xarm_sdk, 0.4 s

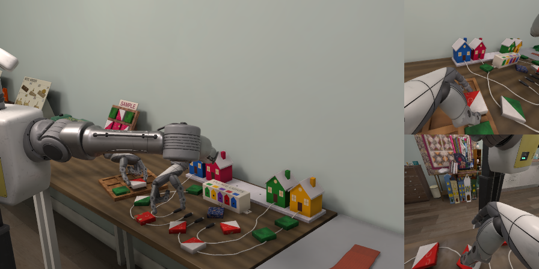R 259 -489 88, -43 -39 -81, -64 76 -3, 51, tips 11 5 134, 16 97 136, 7 47 80, -11 43 71. L 495 -195 47, -36 -52 -78, -84 54 3, 33, tips 13 -17 134, 17 -84 135, 7 -48 68, -11 -47 60. Base. Camera -885 -1223 745, 85 44 -29, 45 -89 -5
right.set_servo_cartesian([259.3, -489.1, 88.2, -178.2, -35.8, -140.9])
right.set_gripper_position(421)
right.move_thumb(11.0, 4.6, 134.2)
right.move_index(16.4, 97.3, 135.7)
right.move_middle(6.9, 47.2, 79.9)
right.move_ring(-10.6, 43.4, 70.9)
left.set_servo_cartesian([495.0, -195.1, 47.1, 177.8, -39.0, -121.5])
left.set_gripper_position(269)
left.move_thumb(13.2, -17.4, 133.8)
left.move_index(16.8, -84.2, 135.1)
left.move_middle(7.1, -48.5, 67.7)
left.move_ring(-10.8, -46.8, 60.3)
base.move(0.0, 0.0, 0.0)

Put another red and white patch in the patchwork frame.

right.set_servo_cartesian([220.0, -561.4, 75.8, -177.7, -36.3, -124.4])
right.set_gripper_position(423)
right.move_thumb(11.3, 4.5, 134.2)
right.move_index(16.5, 97.4, 135.7)
right.move_middle(6.9, 47.3, 79.4)
right.move_ring(-10.6, 43.4, 71.0)
left.set_servo_cartesian([494.9, -195.4, 47.1, 177.8, -39.0, -121.5])
left.set_gripper_position(144)
left.move_thumb(14.2, -31.4, 131.8)
left.move_index(17.2, -70.2, 133.1)
left.move_middle(7.0, -48.3, 67.5)
left.move_ring(-10.8, -46.9, 60.4)
base.move(0.0, 0.1, 0.0)
